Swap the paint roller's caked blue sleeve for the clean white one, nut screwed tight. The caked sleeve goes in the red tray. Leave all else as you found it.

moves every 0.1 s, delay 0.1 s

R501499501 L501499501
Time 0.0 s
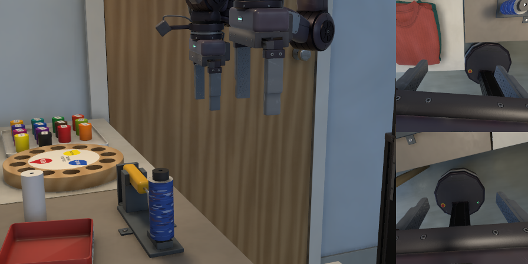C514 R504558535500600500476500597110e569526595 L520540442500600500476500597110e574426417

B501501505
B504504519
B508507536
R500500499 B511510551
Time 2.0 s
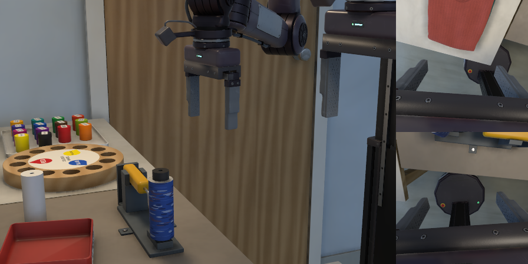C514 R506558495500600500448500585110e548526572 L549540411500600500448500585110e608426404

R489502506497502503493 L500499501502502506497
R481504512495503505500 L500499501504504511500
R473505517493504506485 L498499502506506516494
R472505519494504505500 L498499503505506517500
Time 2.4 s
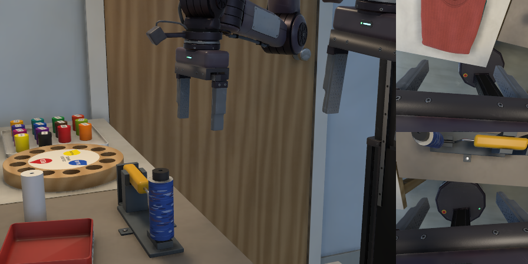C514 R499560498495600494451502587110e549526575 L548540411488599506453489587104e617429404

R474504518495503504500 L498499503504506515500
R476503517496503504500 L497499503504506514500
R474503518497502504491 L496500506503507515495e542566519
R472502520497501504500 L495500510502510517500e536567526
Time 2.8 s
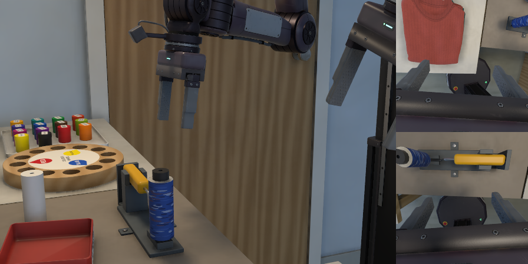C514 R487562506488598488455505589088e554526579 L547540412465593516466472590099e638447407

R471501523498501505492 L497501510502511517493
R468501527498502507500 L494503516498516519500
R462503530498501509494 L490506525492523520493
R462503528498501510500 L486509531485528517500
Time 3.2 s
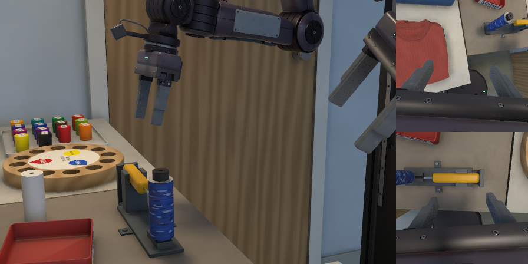C514 R473563517479597485456505590072e557525578 L544542418446580525496467594086e652470418

R466502523498501511500 L483511533480531512500
R474501517498501509500 L485510530479530508495
R485500510498501506500 L490508521483523503500e482493484
R494500505499500504500 L493506516485519501500e487520497
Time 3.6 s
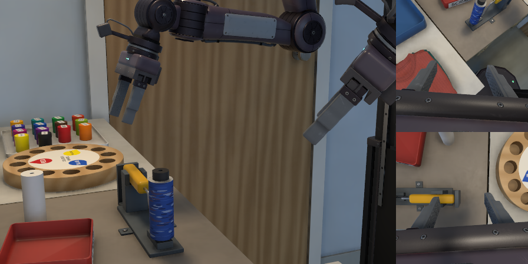C514 R460564526466592483457501590072e559525577 L538546431445578529542496591080e648468415

R496500504499500503497 L494505516486518501500e489537506
R497499504499500502500 L493505519485521500496e483544508
R499500503 L488507522481529499500e470544504
L484508524478536498496e457539499
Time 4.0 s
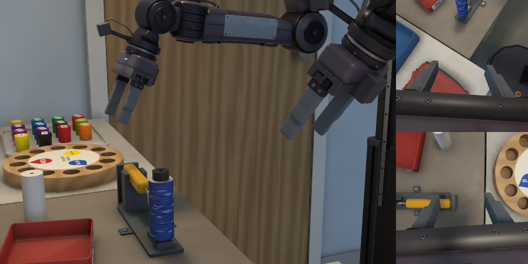C514 R458564527462591481457500590072e560525578 L535549438453584526568516571076e643480416

R499501502500500500497 L482508524477539498500e450532498
L482507522478541499497e447524498
L483505521480543499500e445507490
L484504520482545498497e442489483
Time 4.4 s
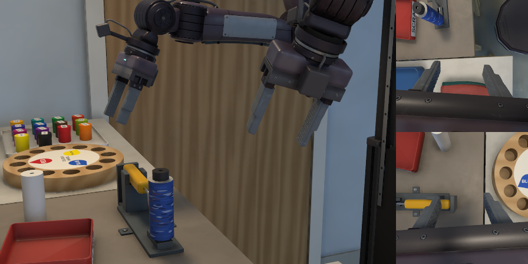C514 R458564528462591482457500590069e560525578 L527553449469593521595530510069e622495416

L484504518484546498500e441479483
L483503517485546499500e442474487
L483503516487547499500e443469491
L483502515489549499495e444463496
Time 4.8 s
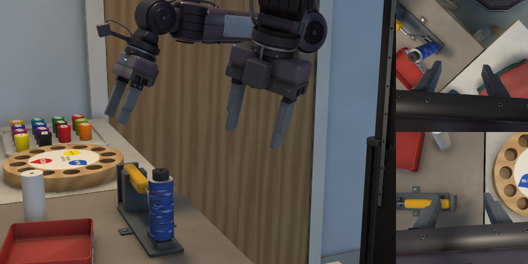C514 R458564528462591482457500590069e560525578 L519556457483598514576522439066e596487410

L483501514490549499500e446459501
R501499501 L483501512491550499500e448460507
L484501510493550499500e456471513
L483500510495551499496
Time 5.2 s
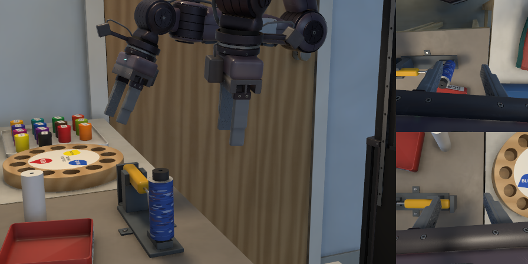C514 R458564528462591482457500590069e560525578 L511557462493599508511509401061e572470411

R501499500 L483500510496552499500
L483500509496552500500
L483499509497552501500
L483499508498552500496
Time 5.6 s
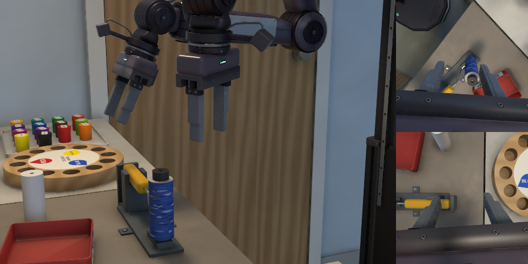C514 R458564528462591482457500590069e560525578 L503557466499600504437503423057e558464419

L482498507498552500500
L482498507499553501500
L483498506499553501500
L484498505499551501497
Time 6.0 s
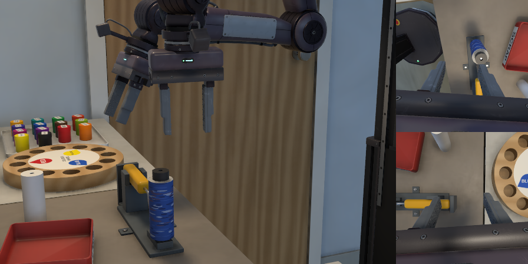C514 R458564528462591481457500590069e560525578 L494557470501600501400501493053e549458427

L485498504499546501500
L488498503500537501500
L492498502500526501500e491486512
L497499501500515501500e494486510
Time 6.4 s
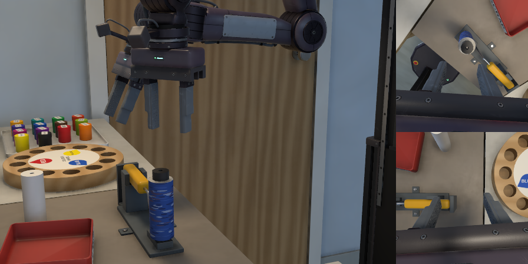C514 R458564528462591481457500590069e560525578 L488556472501600500416500554050e543453435

L500499500500507501500
L501499500500502500500
hold
hold
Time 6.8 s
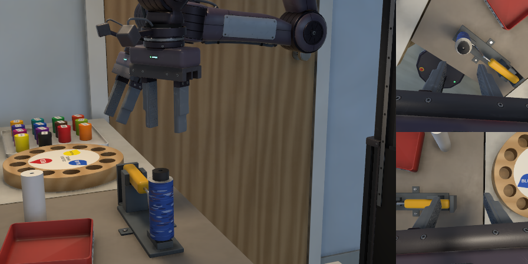C514 R458564528462591481457500590069e560525578 L487556472500600500421500562050e541449437

hold
L502499500
R502499500 L503499500
L503499500
R502499499 L503499500
hold
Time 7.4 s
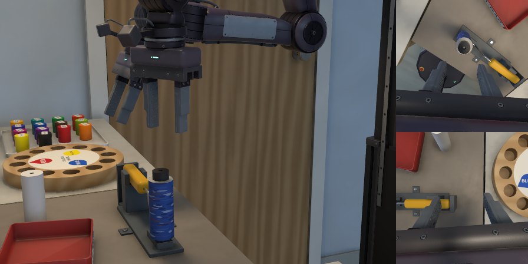C514 R458564528462591481457500590069e560525578 L487556472500600500421500562050e541449437

hold
L500503499500502500500e497497504
L499509499500504500497e494495510
L498517498500508500500e490492519
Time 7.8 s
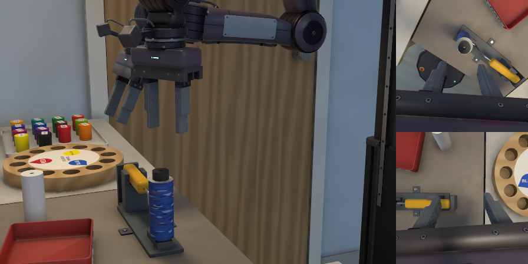C514 R458564527462591481457500590069e560525578 L487557472500600500422500563050e541448438

L496524497500511500500e488494523
L495526496500511501500e488499526
L496526497500510501500e490506523
R502499500 L498522498500507501500e493510517
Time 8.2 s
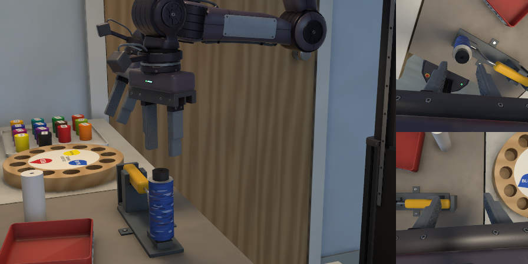C514 R458564528462591481457500590069e560525578 L485567471500600500432500573047e537446447

L501516499500503500500
L502510499
L502505500500500500460
L502502500500500501460
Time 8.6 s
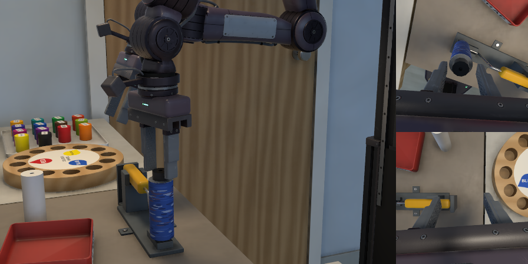C514 R458564528462591481457500590069e560525579 L484575470500600500437501577047e535450452

L502500500500500501460
L502499500500500500460
L501499500500500500471
hold
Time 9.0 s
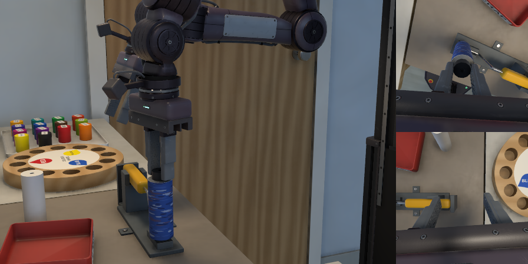C514 R458564528462591481457500590069e560525578 L484575470500600499437500577027e535450452

L501499501500496500500
L501499501500476500500e505512491
L501499501500454501500
L500500500501445501500
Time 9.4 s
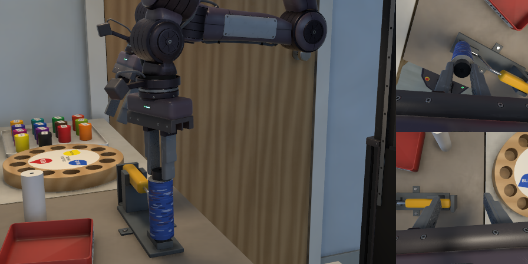C514 R458564528462591481457500590069e560525578 L484575470500600499426501567027e535452451

L500500500501443501500
L501499500500443501500
L501499500500444501500
L501499500500445501500
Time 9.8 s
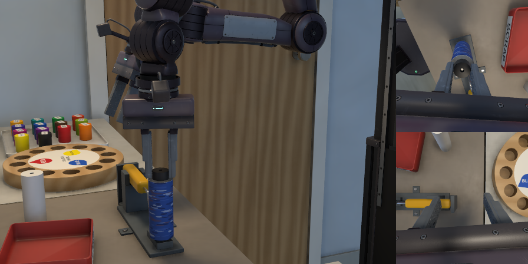C514 R458564527462591481457500590069e560525578 L484575470500600500401500487027e538459445

L501500500500444501500
R501499500 L501500500500444500500
L502500500500444500500
L502500500500444501500
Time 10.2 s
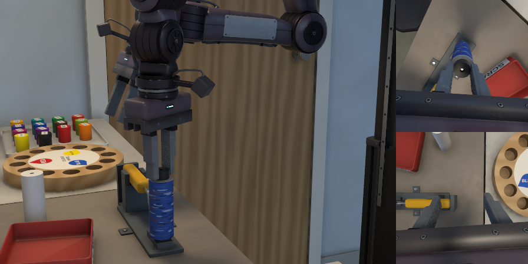C514 R458564528462591481457500590069e560525578 L484575470500600500445500417027e541467442

L502500500500444501500
L501499501500444500500
L501500501499444500500
L502500501499444500500e502511504
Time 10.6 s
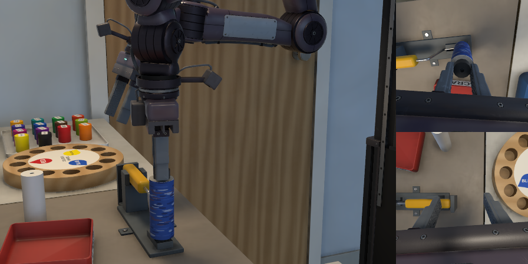C514 R458564528462591481457500590069e560525578 L484575470500600500528501404027e544474439

L502500501500445500500
L501500501500444500500
L501500502500444500500
L501500502500445500500
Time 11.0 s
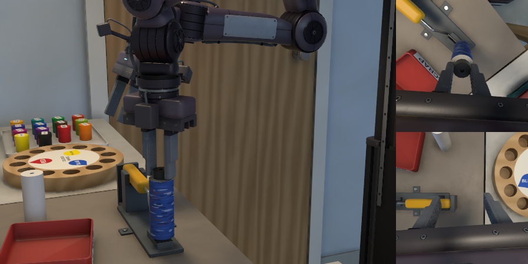C514 R458564527462591481457500590069e560525578 L484575470500600500591500459027e546479440

L501500502500444500500
L501500502500444500500
L501500502500444501500
L501500502500444501500
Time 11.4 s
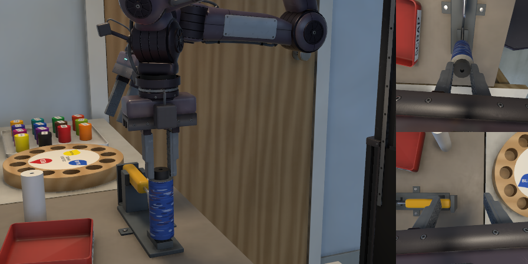C514 R458564527462591481457500590069e560525578 L484575470500600500591500542026e548485441

L500500502500444500500
L500500502500445500500
L500500502500445501500
L500499502499444501500
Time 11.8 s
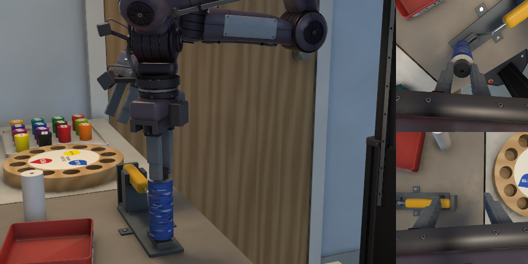C514 R458564528462591481457500590069e560525578 L484575470501600500527500596026e551490443

L500499502499444501500
L501500501500444501500e502506505
L501500501500448500513
L501499501500468500500
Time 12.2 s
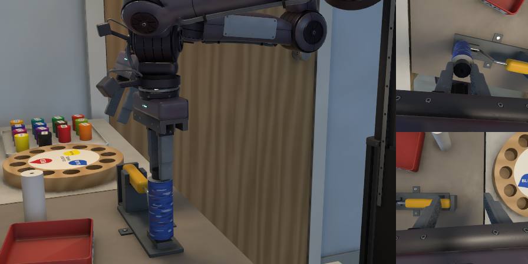C514 R458564528462591481457500590069e560525578 L484575470500600500444500583026e553494444

hold
L501500500499499500500
hold
hold
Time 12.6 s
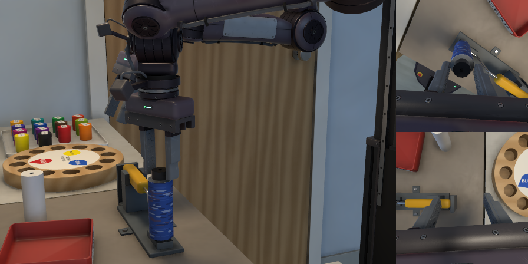C514 R458564528462591481457500590069e560525578 L484575470500600500423500564039e553495446

hold
L502499500500525500500
L502499500500550500500
L501499499500557500500
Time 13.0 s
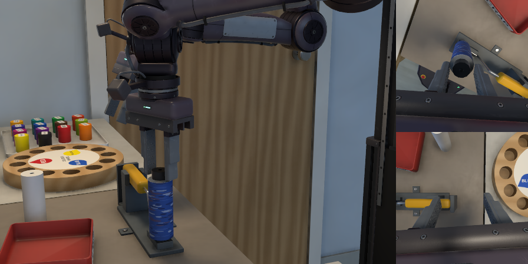C514 R458564528462591481457500590069e560525578 L484575470500600500434501575039e553494445

L501498500500558500500
L501498501500558500500
L502499500501558500500
L502499499500558500500
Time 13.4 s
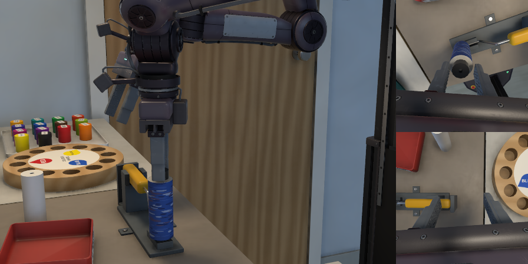C514 R458564528462591481457500590069e560525578 L484575470500600499517501599039e551490443

L501499500500558500500
L501499500500558500500
L501499500500558500500
L502499500500558500500e492485498
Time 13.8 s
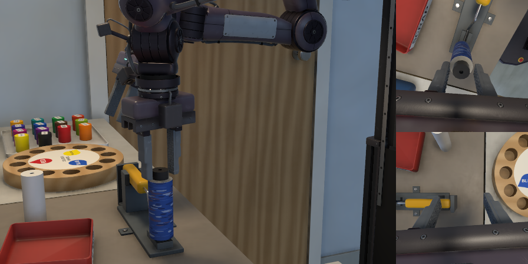C514 R458564528462591481457500590069e560525578 L484575470500600500588500548039e549485441

L502499500500558500500
L502499500500558500500
L501499501500558500500
L501499500500558500500
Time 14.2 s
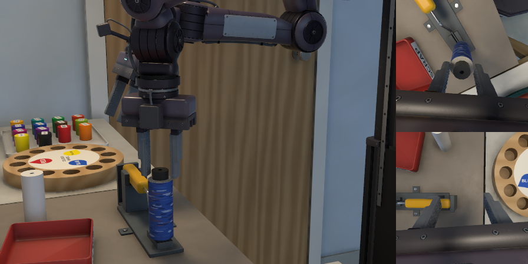C514 R458564528462591481457500590069e560525578 L484575470500600500592500461039e546479440

L501499500500558500500
L502499500500558500500
L502499500500558500500
L501499500500558500500
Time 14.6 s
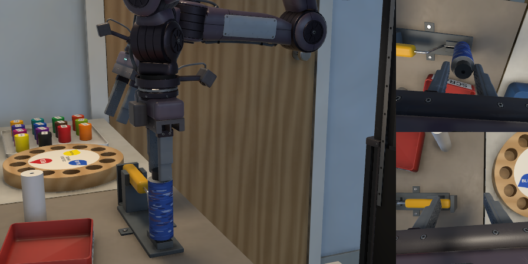C514 R458564528462591481457500590069e560525578 L484575470500600499527499404039e544473440

L501499500500558500500
L502499500501558500500e492482505
L502499500500558500500
L501499500500558500500
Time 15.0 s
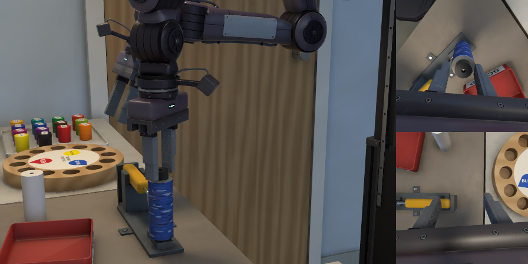C514 R458564528462591481457500590069e560525578 L484575470500600500442500419039e541466442

L501499500500558500500
L502499499500558500500e496490506
L502499500500558500500
L501499500500558500500
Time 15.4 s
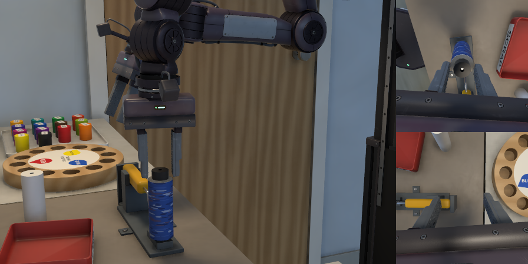C514 R458564528462591481457500590069e560525578 L484575470500600500400500495039e538459445

L501499500500555500461
L501499500500534500500
L502499500
hold
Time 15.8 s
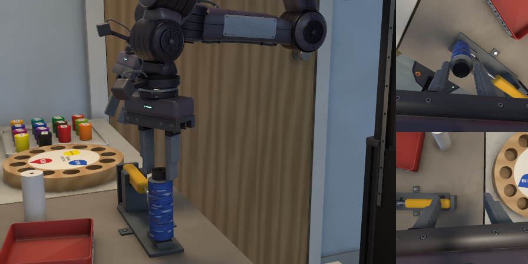C514 R458564528462591481457500590069e560525578 L484575470500600500423500563039e536454449

hold
hold
L501499500500496500500
L501499501500475500500
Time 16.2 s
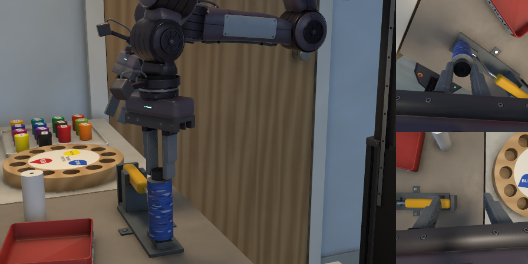C514 R458564528462591481457500590069e560525578 L484575470500600500423500564026e536454449

L501499501500453500500
L501499500501443501500
L501500500501442501500
L502499500500442501500
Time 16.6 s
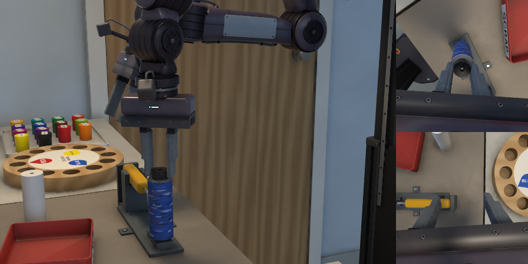C514 R458564528462591481457500590069e560525578 L484575470500600499400500509026e538459446

L502499500500442501500
L501499499500442501500
L501499499500442500500
L502499500500442500500
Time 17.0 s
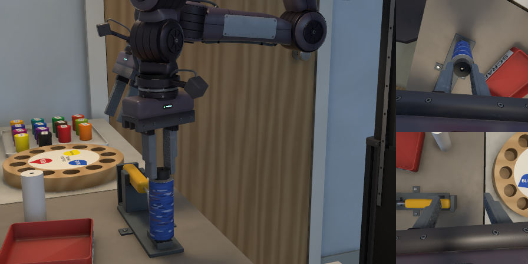C514 R458564528462591481457500590069e560525578 L484575470500600500430500428026e541466442

L502500500500442501500
L502500500500441501500
L502500501500442500500
L501500501500442500500
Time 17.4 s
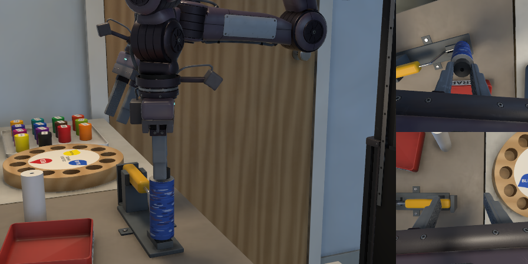C514 R458564528462591481457500590069e560525578 L484575470500600500513500401026e544473440

L501500501500442500500
L501500502499442500500
L501500502499442500500
L501500503500442500500
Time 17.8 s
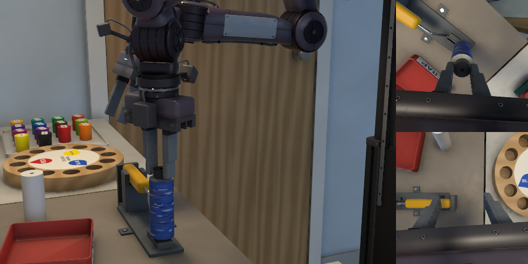C514 R458564527462591481457500590069e560525578 L484575469500600500586500448026e547480440

L501500503501442500500
L501500503500442500500
L500500503500442500500
L500500503500442501500
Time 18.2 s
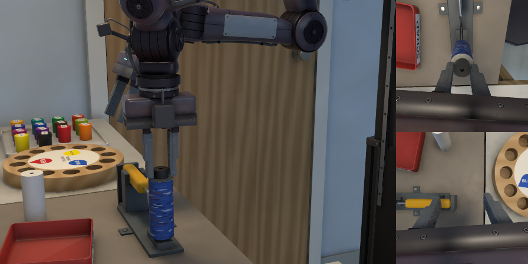C514 R458564527462591482457500590069e560525578 L484575469500600499594500535026e549486441

L501500504500442501500
L500500503500442501500
L499500503500442501500
L499500502500442501500
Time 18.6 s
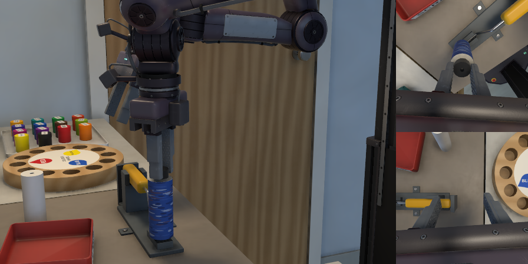C514 R458564528462591481457500590069e560525578 L485575470500600500531500595026e551491443

L500500502500442501500
L500500502499442501500e501507506
L500499501499446500513
L500499501500466500500
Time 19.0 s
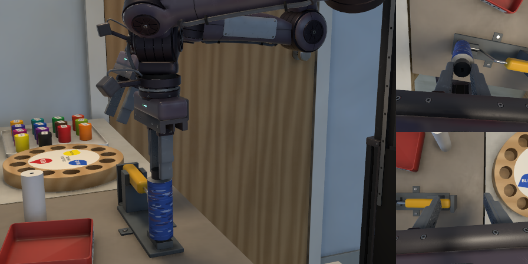C514 R458564528462591481457500590069e560525578 L484575470500600500446500584026e553495445

hold
hold
hold
hold
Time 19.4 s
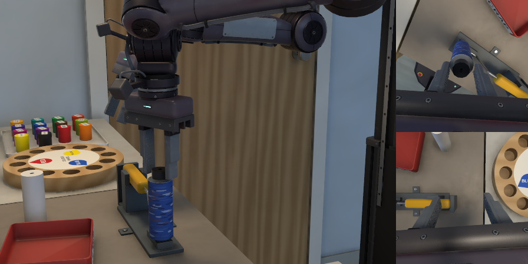C514 R458564528462591481457500590069e560525578 L484575470500600500423500564039e553496446

L502499500500525500500
L502499500500550500500
L501499500500557500500
L501500500500558500500
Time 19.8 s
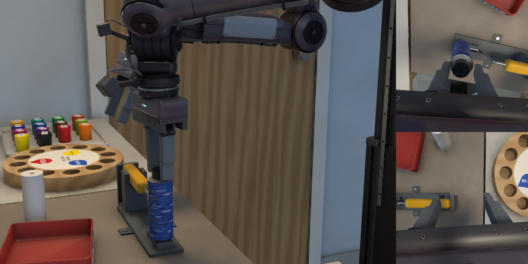C514 R458564528462591481457500590069e560525578 L484575470500600500462500593039e553494445

L501499500500559500500
L502499500500558500500
L502499500500558500500
L502499500500558500500
